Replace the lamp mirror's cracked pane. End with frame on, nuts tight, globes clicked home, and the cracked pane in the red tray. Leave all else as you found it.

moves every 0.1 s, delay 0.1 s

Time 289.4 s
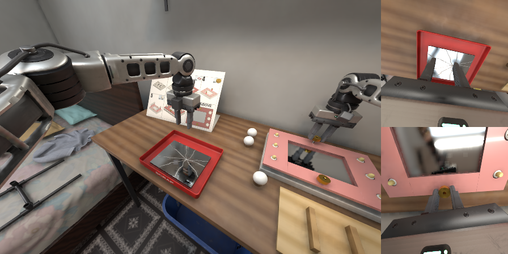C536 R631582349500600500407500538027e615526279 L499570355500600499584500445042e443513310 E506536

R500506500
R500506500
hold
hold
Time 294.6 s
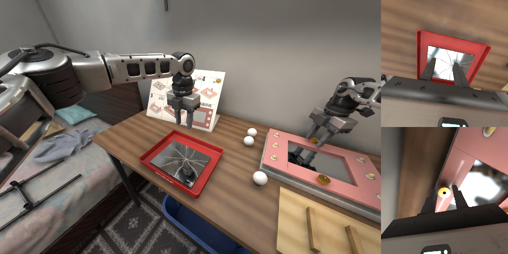C536 R631585349500600500517500401038e614524279 L499570355500600499584500445042e443514310 E506536

R500500500500444500500
R500499500500443500500
R500500500500443500500
R500500500500444500500
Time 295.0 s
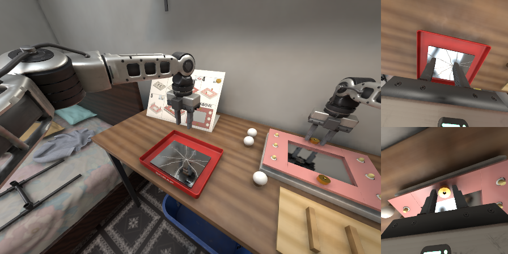C536 R631585349500600500585500447038e614524279 L499570355500600499584500445042e443514310 E506536

R500500500500444500500
R500500500500444500500
R500501500500444500500
R500500500500444500500
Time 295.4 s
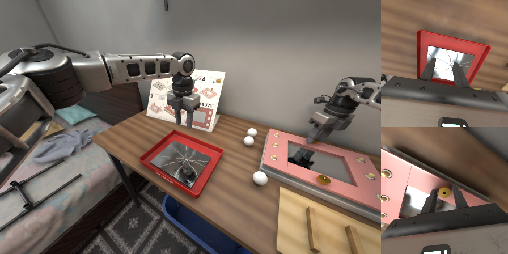C536 R631585349500600500596500526038e615525279 L499570355500600499584500445042e443514310 E506536

R500500500500444500500
R500500500500444500500
R500500500500444500500
R500500500500443501500
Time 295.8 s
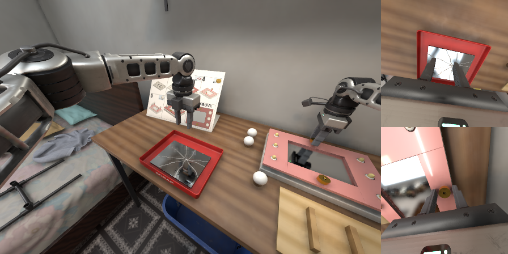C536 R631585349500600500546500589038e615526279 L499570355500600499584500445042e443514310 E506536

R500500500500443500500
R500500500500444500500
R500500500500444500500
R500500500500444500500e499497502
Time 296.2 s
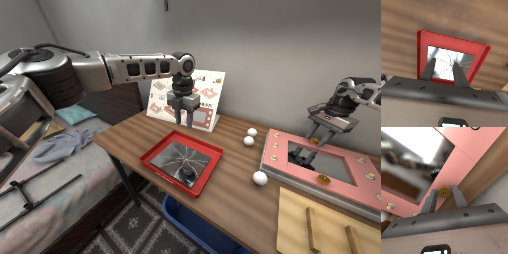C536 R631585349500600500465500594038e615527279 L499570355500600499584500445042e443514310 E506536

R500500500500444500500
R500499500500448500500
R500500499500467500500
R500501500500487500500
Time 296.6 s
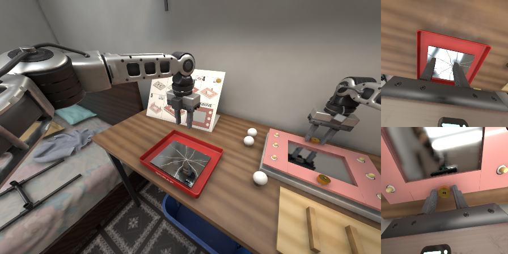C536 R631585349500600500410500543038e615526279 L499569355500600499584500445042e443513310 E506536

hold
hold
R500500500500501500478
hold
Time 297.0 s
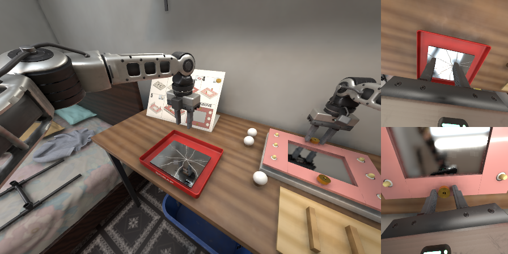C536 R631585349500600500407500538038e615526279 L499569355500600499584500445042e443513310 E506536

hold
hold
R500500500500504500500
R500500500500523500500
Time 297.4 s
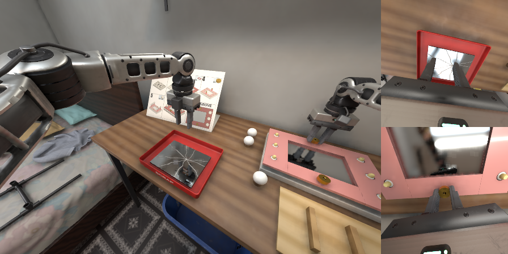C536 R631585349500600500408500539025e615526279 L499569355500600499584500445042e443513310 E506536

R500500500500544500500
R500500500500554500500
R500500500500556500500
R500500500500556500500
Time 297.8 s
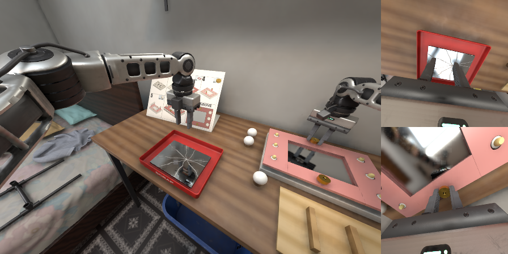C536 R631585349500600500449500586025e615526279 L499569355500600499584500445042e443513310 E506536

R500500500500556500500
R500500500500556500500
R500500500500557500500
R500500500500557500500
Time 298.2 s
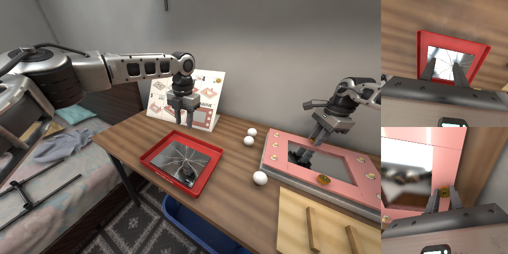C536 R631585349500600500529500596025e615526279 L499569355500600499584500445042e443513310 E506536

R500500500500556500500e499496501
R500500500500556500500
R500500500500556500500
R500500500500557500500
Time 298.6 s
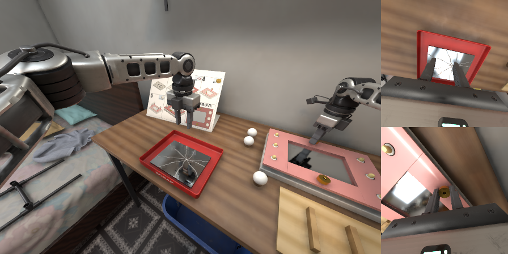C536 R631585349500600500590500543025e615525279 L499570355500600499584500445042e443513310 E506536

R500500500500557500500
R500500500500556500500
R500500500500556500500
R500500500500556500500
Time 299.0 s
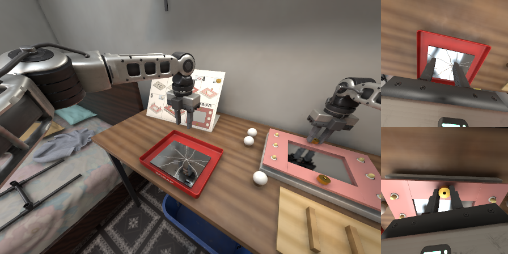C536 R631585349500600500593500462025e615525279 L499570355500600499584500445042e443514310 E506536

R500500500500556500500
R500500500500557500500
R500500500500557500500e499496500
R500500500500556500500
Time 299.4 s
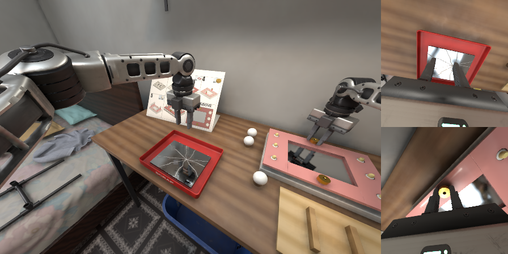C536 R631585349500600500534500406025e615525279 L499570355500600499584500445042e443514310 E506536

R500500500500556500500
R500500500500556500500
R500500500500556500500
R500500500500557500500
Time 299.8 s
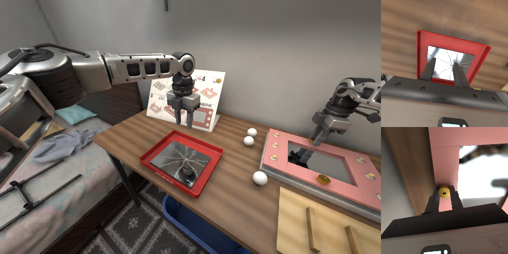C536 R631585349500600500454500411025e614524279 L499570355500600499584500445042e443514310 E506536

R500500500500557500500
R500500500500556500500
R500500500500552500500e498495501
R500500500500533500500
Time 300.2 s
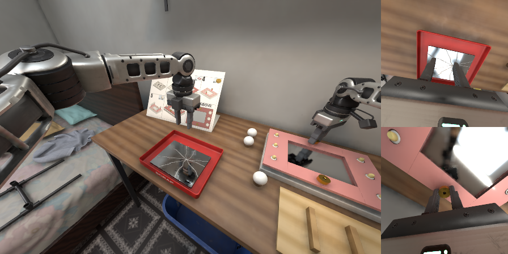C536 R631585349500600500403500474025e614523279 L499570355500600499584500445042e443514310 E506536

R500500500500513500500
hold
hold
R500500500500500500513
